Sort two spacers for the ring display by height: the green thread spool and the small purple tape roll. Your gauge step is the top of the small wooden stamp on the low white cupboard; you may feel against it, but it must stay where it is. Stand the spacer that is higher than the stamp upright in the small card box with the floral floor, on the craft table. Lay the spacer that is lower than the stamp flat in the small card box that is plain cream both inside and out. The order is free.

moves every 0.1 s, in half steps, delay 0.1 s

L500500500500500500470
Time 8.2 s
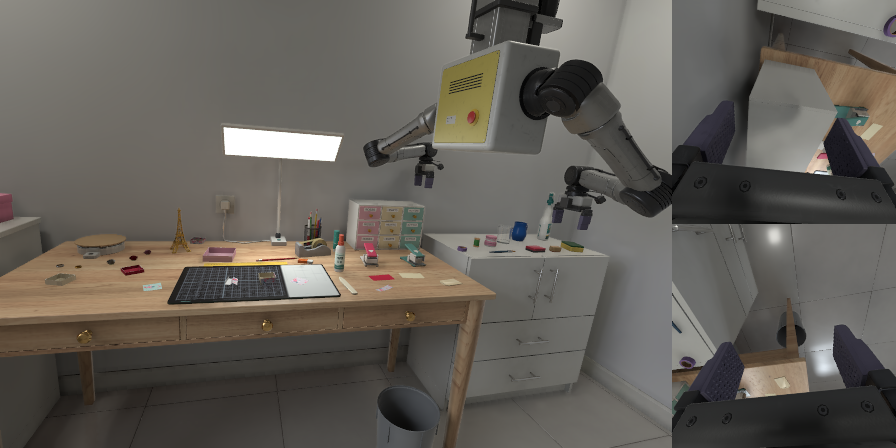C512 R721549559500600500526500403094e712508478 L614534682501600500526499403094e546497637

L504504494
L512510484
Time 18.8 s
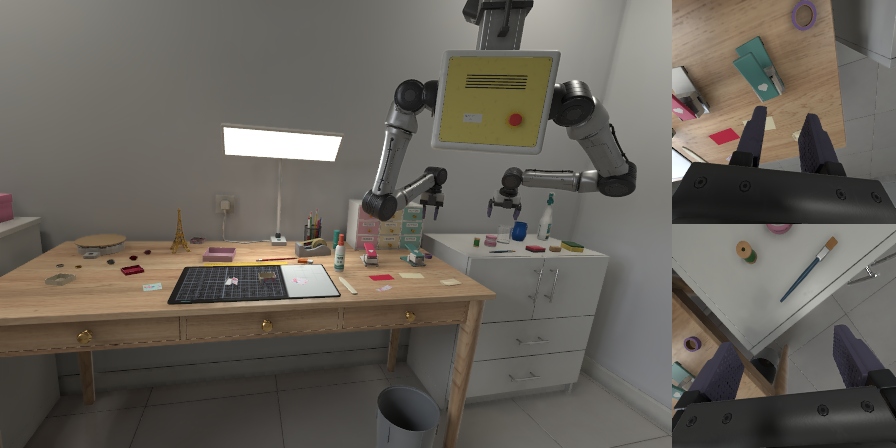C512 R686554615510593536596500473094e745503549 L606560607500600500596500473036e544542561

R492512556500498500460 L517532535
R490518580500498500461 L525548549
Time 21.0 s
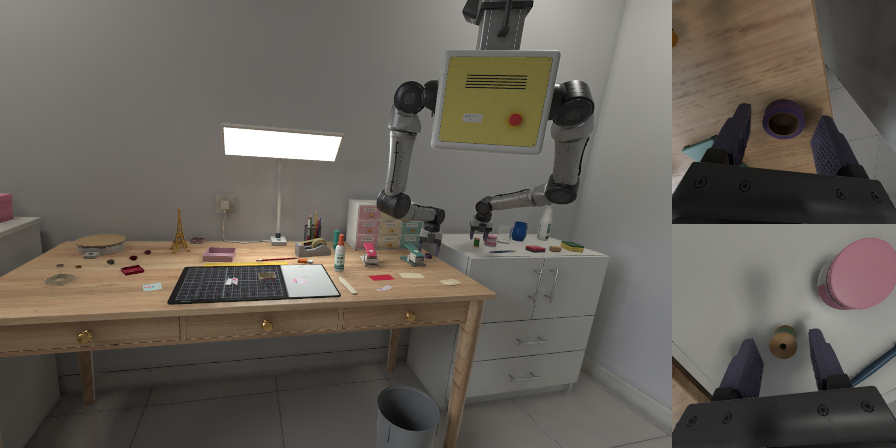C512 R681591654509593536597500476050e715515573 L617606628499600500596501473064e559541572

R500510504
hold
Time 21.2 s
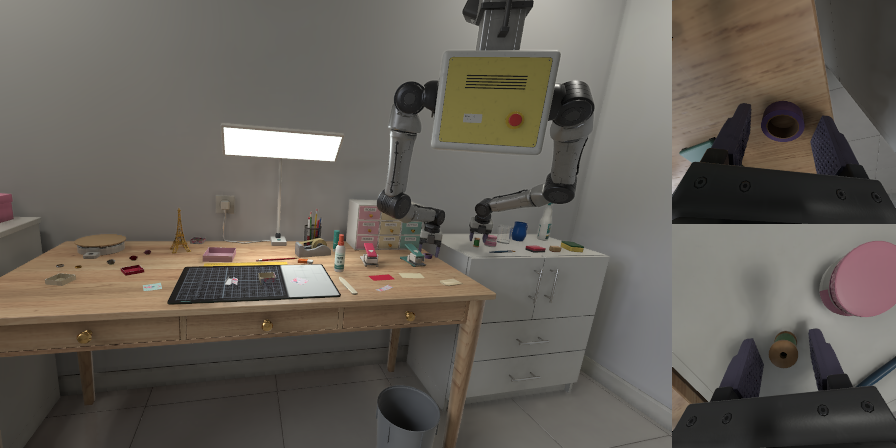C512 R682592655509593536597500476050e714515574 L617607628499600501596501473064e559541572

hold
hold
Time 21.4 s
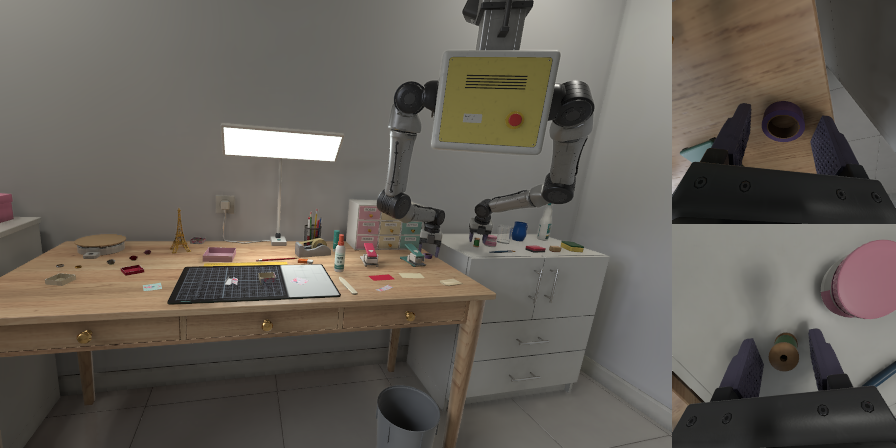C512 R682592655509593536597500476050e714515574 L617607628499600500596501473064e559541572

R500500500500500500472 L500500500500500500472
hold
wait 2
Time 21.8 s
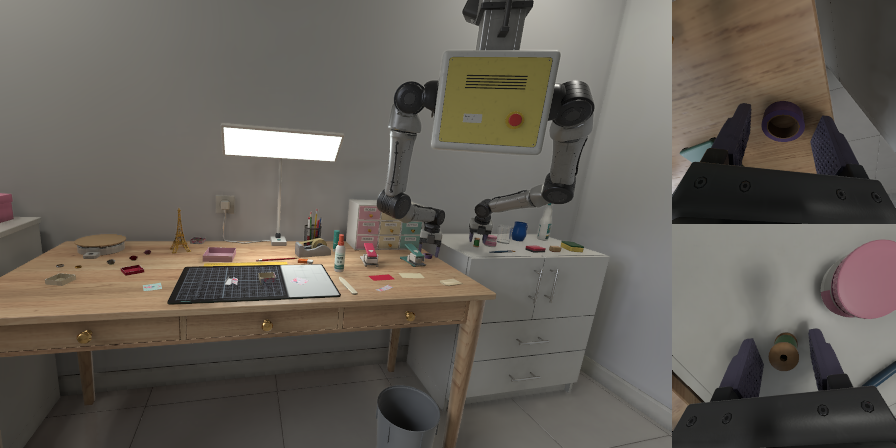C512 R682592655509593536597500476050e714515574 L616607628499600501596501473064e559541572

hold
hold
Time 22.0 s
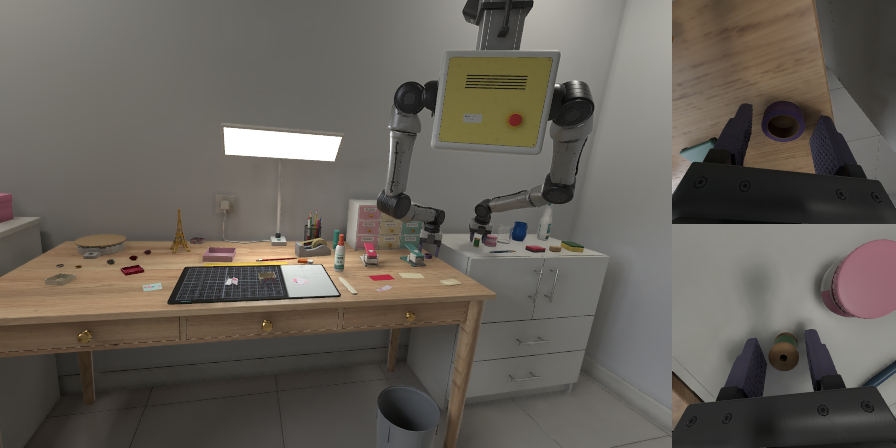C512 R682592655509593536597500476034e714515574 L617607628499600500596501473053e559541572

hold
hold
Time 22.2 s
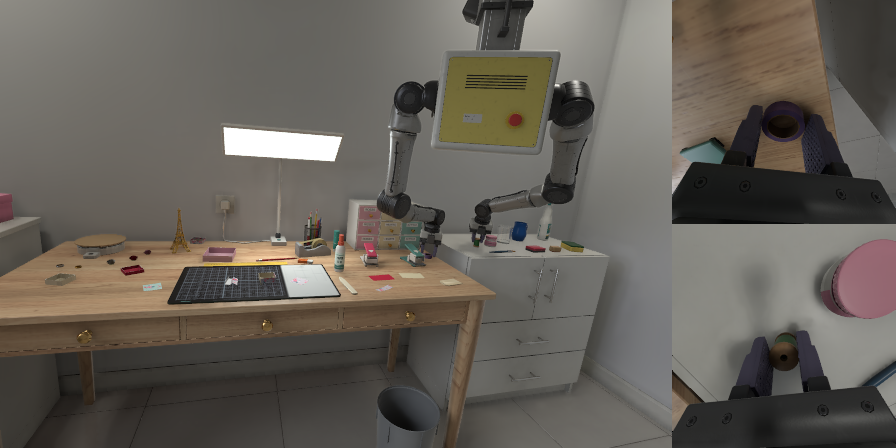C512 R682592655509593536597500476027e714515574 L616607628499600500596501473041e559541572

hold
L500500500500500500495
R500492500 L500494500
R500480500 L500484500
